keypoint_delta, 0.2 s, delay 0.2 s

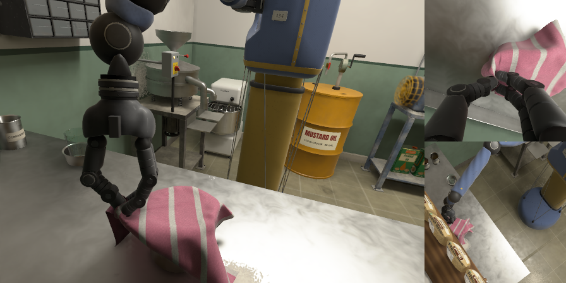R -133 282 322, 4 97 -24, 98 0 17, 0, tips 0 -6 174, 15 10 177, -15 10 177. Camera 1288, 4 43 90, 100 -9 0

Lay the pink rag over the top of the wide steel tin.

R499490500453500490547501507t500469503i500524501m500526501
